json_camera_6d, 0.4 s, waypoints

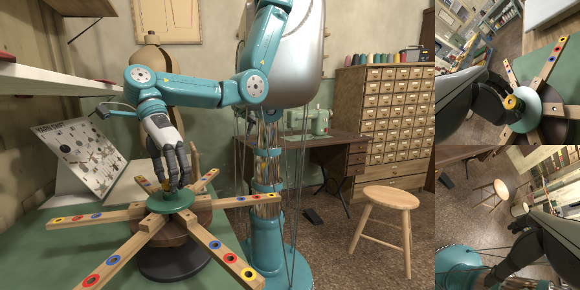R 227 -41 1176, 2 100 -5, 100 -2 2, 96, tips 15 -12 123, 21 106 124, 4 106 125. L -100 73 415, 5 97 23, -71 -13 69, 38, tips 15 -20 125, 24 -73 126, 6 -73 125. Base. Camera 329, -5 -97 -24
{"right": {"position": [0.227, -0.041, 1.176], "rotation": [-0.022, 0.047, 0.999, 1.000, -0.018, 0.023], "gripper": 0.096, "thumb": [0.015, -0.012, 0.123], "index": [0.021, 0.106, 0.124], "middle": [0.004, 0.106, 0.125]}, "left": {"position": [-0.100, 0.073, 0.415], "rotation": [-0.701, 0.202, -0.684, -0.711, -0.125, 0.692], "gripper": 0.038, "thumb": [0.015, -0.020, 0.125], "index": [0.024, -0.073, 0.126], "middle": [0.006, -0.073, 0.125]}, "base": [0.000, 0.000, 0.000]}

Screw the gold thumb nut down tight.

{"right": {"position": [0.227, -0.040, 1.176], "rotation": [-0.022, 0.047, 0.999, 1.000, -0.018, 0.023], "gripper": 0.096, "thumb": [0.015, -0.012, 0.123], "index": [0.021, 0.106, 0.124], "middle": [0.004, 0.106, 0.125]}, "left": {"position": [-0.099, 0.074, 0.414], "rotation": [-0.816, 0.180, -0.550, -0.576, -0.164, 0.801], "gripper": 0.020, "thumb": [0.015, -0.027, 0.125], "index": [0.024, -0.062, 0.126], "middle": [0.006, -0.064, 0.125]}, "base": [0.000, -0.001, 0.000]}
